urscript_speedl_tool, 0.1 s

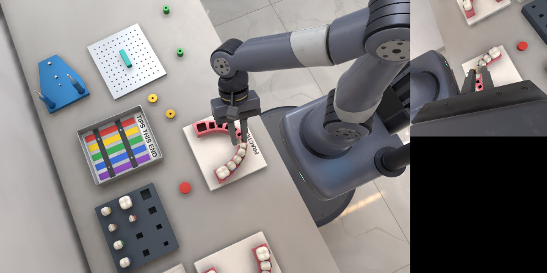R 88 886 248, 14 80 -59, -97 -1 -24, 17. Base. Camera 1868, 0 96 27, 100 0 0

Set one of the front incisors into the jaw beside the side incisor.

speedl(in_tool([-0.053, -0.065, -0.010, -0.02, 0.03, 0.06]), a=5)
rq_move(254)
set_base([0.000, 0.000, 0.00])
